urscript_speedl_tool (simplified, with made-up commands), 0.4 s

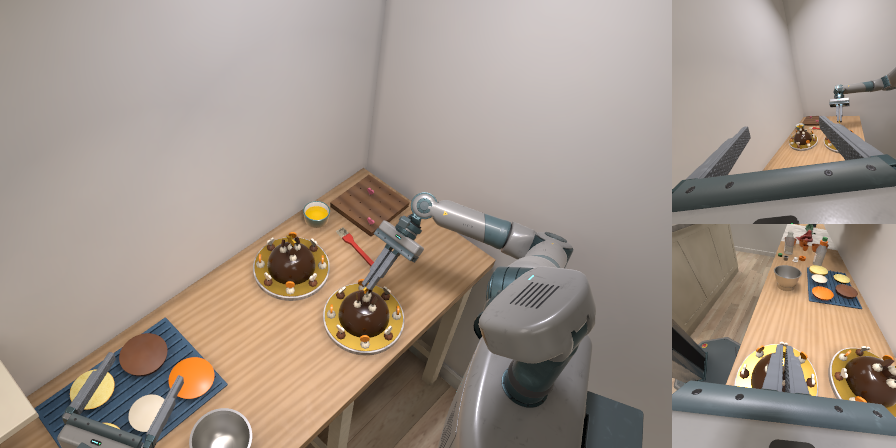R 150 1282 916, -54 64 -55, -71 0 70, 5. L -312 1005 502, 27 7 96, 96 8 -28, 128. Base. Camera 2342, 3 75 66, 100 -5 0

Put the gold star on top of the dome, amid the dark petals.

right: speedl(in_tool([-0.017, -0.002, 0.015, 0.00, 0.00, 0.00]), a=5)
right: rq_move(242)
left: speedl(in_tool([0.000, 0.000, 0.000, 0.00, 0.00, 0.00]), a=5)
left: rq_move(0)
set_base([0.000, 0.000, 0.000])
